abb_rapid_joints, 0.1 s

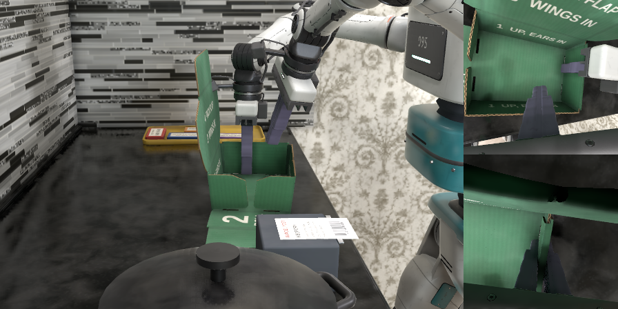R joints 99 36 -108 97 -84 76 -115, 477 -170 888, 0 0 -100, -10 -100 0, 9. L joints 120 22 -114 113 -79 45 -81, 429 -39 996, 22 -40 -89, 16 -89 43, 0. Torso joints 355. Base. Camera 539 1078 1291, -2 -96 -28, -100 2 0
T_ROB_R: MoveAbsJ [99.3,36.4,-108.4,97.4,-84.3,76.3,-115.2], vmax, fine, tool0;
T_ROB_R: g_MoveTo 8.8;
T_ROB_L: MoveAbsJ [120.4,22.2,-113.5,112.7,-79.4,45.4,-80.7], vmax, fine, tool0;
T_ROB_L: g_MoveTo 0.0;
Set_torso [354.6];
Set_base [0.0,0.0,0.0];

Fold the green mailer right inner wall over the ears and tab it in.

T_ROB_R: MoveAbsJ [99.3,36.6,-108.4,97.5,-84.4,76.1,-115.3], vmax, fine, tool0;
T_ROB_R: g_MoveTo 7.9;
T_ROB_L: MoveAbsJ [122.5,16.9,-115.4,114.5,-87.9,40.1,-75.3], vmax, fine, tool0;
